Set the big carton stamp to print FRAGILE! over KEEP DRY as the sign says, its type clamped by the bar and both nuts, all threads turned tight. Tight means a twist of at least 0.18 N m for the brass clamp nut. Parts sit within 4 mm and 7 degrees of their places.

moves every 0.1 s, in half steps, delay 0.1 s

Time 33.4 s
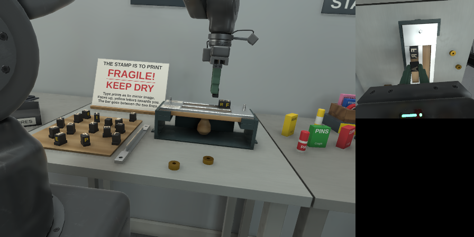C518 R526528413500600500489500401018e479416353

R501500497500502500500
R497498499
hold
hold
hold
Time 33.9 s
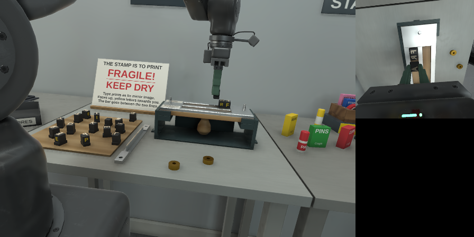C518 R527529413500600500487500401018e480417354

hold
R495498498
hold
hold
hold
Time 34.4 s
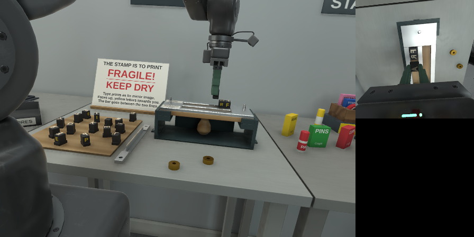C518 R526529413500600500487500401018e479417354

R499502498
R499508498
R497516499502500499500
R497522499
R497522499
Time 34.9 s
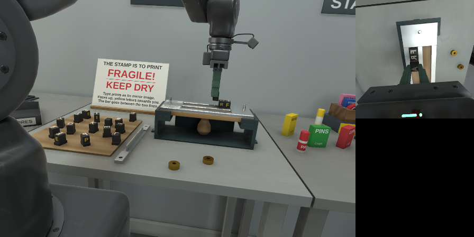C518 R527531413500600500487500401018e480417354

R499520498
R499514498
R501510497
R501508497
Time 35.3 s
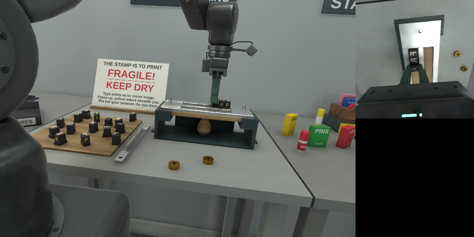C518 R527536413500600500487500401018e481419356

R502506499
hold
hold
hold
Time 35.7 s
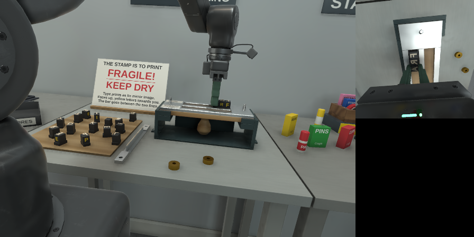C518 R527537413500600500487500401018e481420357

R497498499500500500510
R497498499500500500509
hold
hold
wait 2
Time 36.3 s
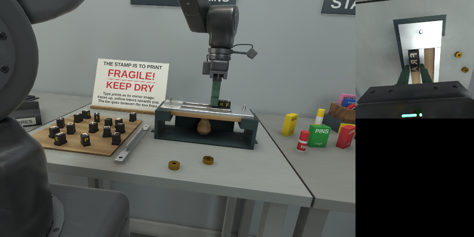C518 R527537413500600500487500401027e481420357

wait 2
R499492498
R499482498
R495466498
R491458499
R476466504
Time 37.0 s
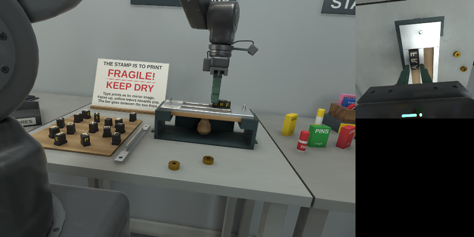C518 R527535413500600500487500401027e481418355

R459480510
R436490516500502500500
R416496521
R405498525500502500500
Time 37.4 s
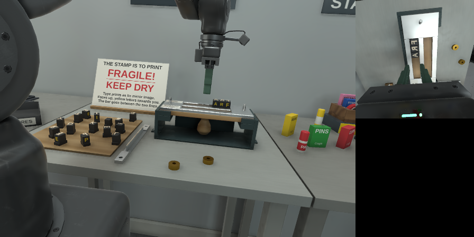C518 R519529415500600500486500401027e475415354

R401498527500502500500
R401500527500504500500
R401504525
R401516525500502500500
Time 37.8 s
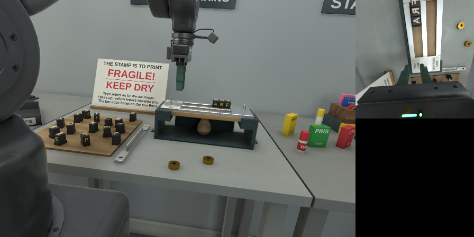C518 R498529421500600500484500401027e465414355

R401532527500502500500
R403554526
R409570526501502502500
R423574521
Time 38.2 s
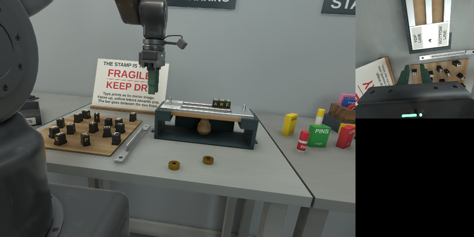C518 R477536427501600500483500401027e455417360

R440564515502502499500
R462542507502502499500
R482520502
R496506499501500502500
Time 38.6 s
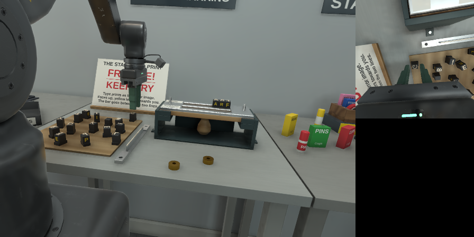C518 R464549431501600500482500402027e448424368

hold
hold
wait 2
R502498499
hold
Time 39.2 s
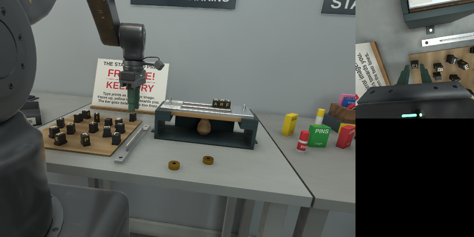C518 R463550431500600500482500402027e448424369

hold
hold
R501506497
R501516497
R501524497500502500500
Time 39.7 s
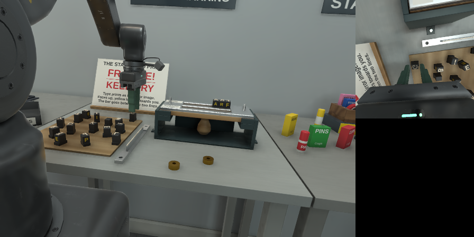C518 R463551431500600500482500402027e448425369

R499526498
R499522498
R499514498
R499508498
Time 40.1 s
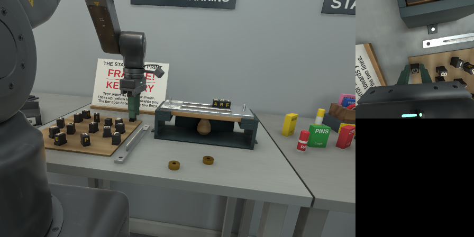C518 R463557431500600500481500402027e448428372

hold
hold
R501498497500500500484
hold
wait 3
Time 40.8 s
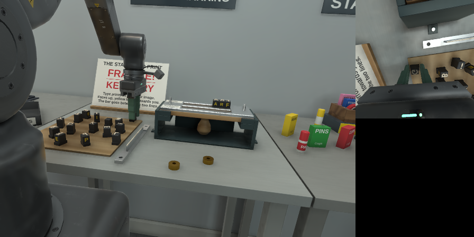C518 R463557431500600500481500402027e448428373

hold
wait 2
R499488498500500500504
R499474498
R499448498
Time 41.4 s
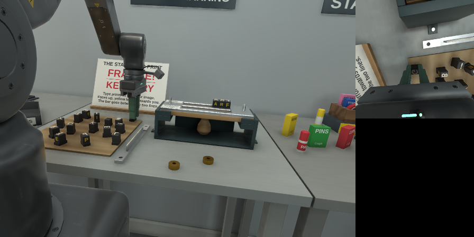C518 R463557431500600500481500402018e448428372

R502426499500496500500
R509414497500486500500
R519412493500474500500
R532416489500452500500
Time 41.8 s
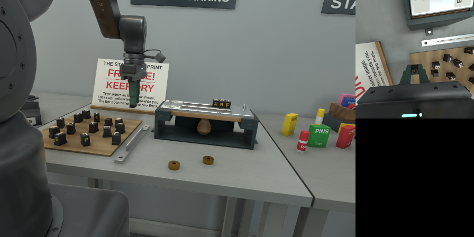C518 R464543431500600500485500401018e448421365

R543424485500434500500
R550448484500422500500
R553474483500418500500
R553492483500416500500
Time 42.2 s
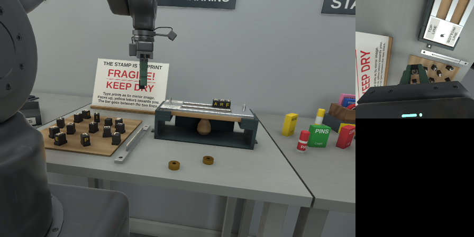C518 R472527428500600500530500405018e452413356

R555496481500416500500
R555498481500414500500
R553498483500414500500
R553500483499416498500
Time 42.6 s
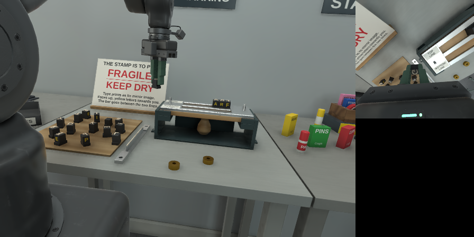C518 R482526425499600500575501434018e458413355

R553500481499416498500
R553498481500414500500
R553498483500414500500
R553498483500416500500
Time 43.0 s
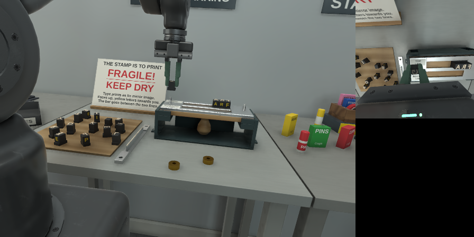C518 R496526421500600500600500500018e464413354

R553498481500416500500
R553498481502414499500
R553500483502414499500
R553498483500416500500
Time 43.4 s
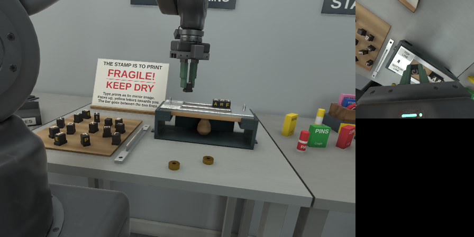C518 R507526418499600500581500559018e469413353

R552498484500418500500
R545502484499426498500
R537508485499438498500
R525510491500460500500
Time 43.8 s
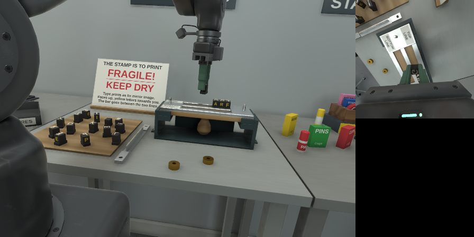C518 R519527414500600500534500594018e475415353

R511510496502480499500
R501506497502492499500
hold
hold
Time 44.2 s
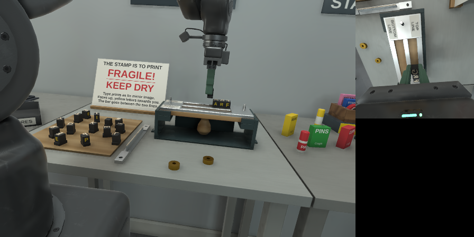C518 R522529413500600500514500599018e477416353

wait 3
R497498499
hold
hold
R497504499
R497510499
R499516498
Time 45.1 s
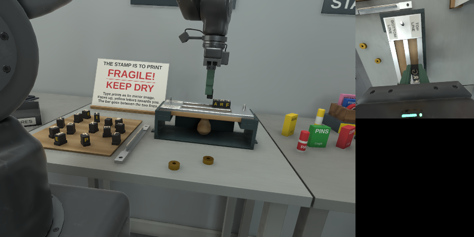C518 R522530413500600500514500599018e477416354

R499520496
R499522496
R497520499
R499514498
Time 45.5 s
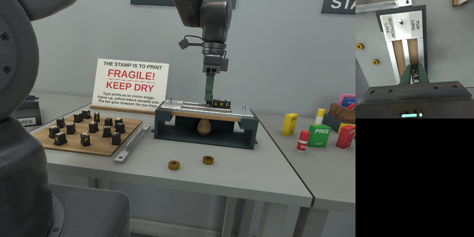C518 R522534413500600500514500599018e478418355

R501510497
R501508497
R499506498
R499502498
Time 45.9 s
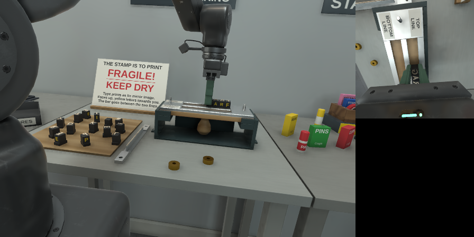C518 R522537413500600500514500599018e479419357

hold
hold
R499500498500500500510
R499500498500500500509
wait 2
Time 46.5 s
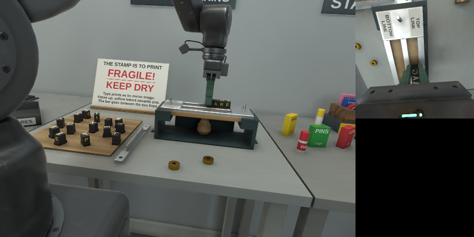C518 R523537413500600500514500599018e479419357

hold
hold
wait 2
R497490499
R497480499
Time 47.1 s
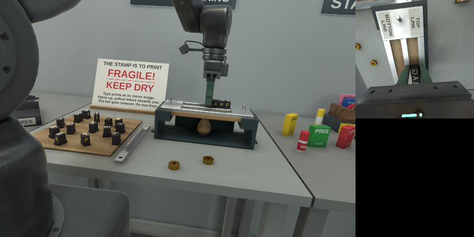C518 R523537413500600500514500599027e479419357

R496466499
R491458499500498500500
R475466500500496500500
R455480505500494500500
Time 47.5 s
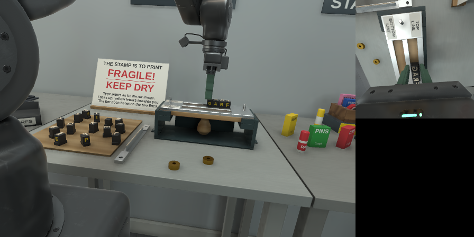C518 R522531413500600500514500599027e477417354

R431492508500490500500
R412496508500486500500
R402498510500486500500
R398498511500486500500
